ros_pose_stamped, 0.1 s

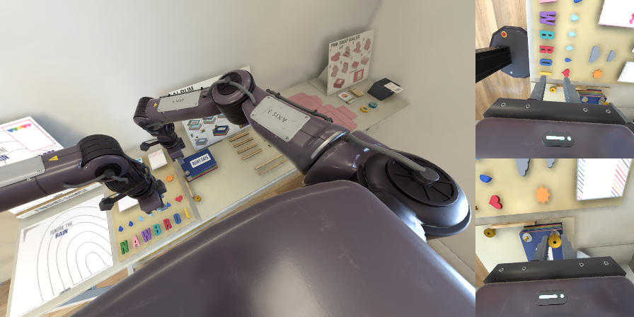R 572 -4 88, 0 0 -100, 100 -1 0, 24. L 391 109 150, 0 0 -100, 100 -2 0, 34. Base. Head -31 58. Camera 116 -34 699, 45 -27 -85, -51 -86 0
right_pose: {position: {x: 0.5717, y: -0.0039, z: 0.0882}, orientation: {x: -0.711, y: -0.703, z: 0.000, w: 0.000}}
right_gripper: {position: 0.0243}
left_pose: {position: {x: 0.3906, y: 0.1087, z: 0.1499}, orientation: {x: -0.712, y: -0.702, z: 0.001, w: 0.001}}
left_gripper: {position: 0.0344}
base: {forward: 0.0000, left: 0.0000, turn_left: 0.000}
head: {pan: -0.537, tilt: 1.012}

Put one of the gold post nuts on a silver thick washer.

right_pose: {position: {x: 0.5723, y: -0.0036, z: 0.0880}, orientation: {x: -0.711, y: -0.703, z: -0.001, w: 0.000}}
right_gripper: {position: 0.0005}
left_pose: {position: {x: 0.3906, y: 0.1086, z: 0.1499}, orientation: {x: -0.712, y: -0.702, z: 0.001, w: 0.002}}
base: {forward: 0.0002, left: -0.0001, turn_left: 0.000}
